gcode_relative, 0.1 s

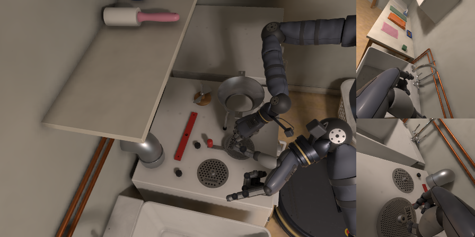R 503 14 928, 21 -13 -97, 86 49 12, 18, tips 15 24 124, 15 69 125, 7 44 74, -10 40 66, -22 39 60. L 559 329 1312, 94 -23 -27, -15 -95 29, 72, tips 15 12 123, 15 -106 124, 6 -44 74, -10 -40 66, -21 -39 60. Base. Camera 591 599 1915, 15 -57 -81, -99 -7 -13

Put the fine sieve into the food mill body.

T1 G91 G1 X-0.1 Y-0.1 Z-2.4 A-0.4 B-0.7 C-0.2 S17.7
